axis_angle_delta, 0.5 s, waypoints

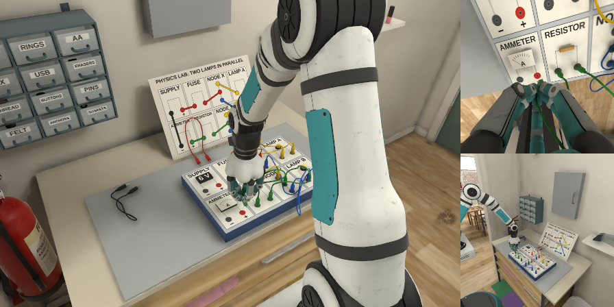R 502 -123 129, 0 0 -100, -92 -40 0, 5, tips 0 -10 147, 8 -2 146, 6 10 148, -7 8 147, -9 -3 147. Base. Camera -35 255 811, 66 -41 -63, -52 -85 1

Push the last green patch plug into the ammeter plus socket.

position: 0.0 0.0 0.0; gripper: 0.0; thumb: 0.0 0.4 -0.2; index: -0.6 0.2 -0.4; middle: -0.3 -0.5 -0.3; ring: 0.3 -0.4 -0.2; little: 0.4 0.1 -0.2
base: 0.0 0.0 0.0
